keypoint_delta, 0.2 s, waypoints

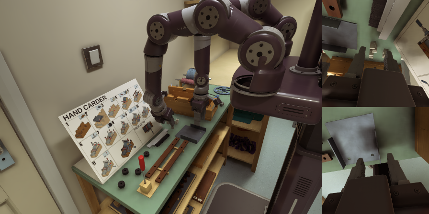R 160 512 767, 0 100 1, 56 -1 83, 50. L 1 520 776, 26 86 44, -86 -1 52, 42. Base. Camera 581, -3 48 87, 100 7 0

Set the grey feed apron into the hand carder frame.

R498502499498500499498502499 L502500501499500499499500499 B500500500
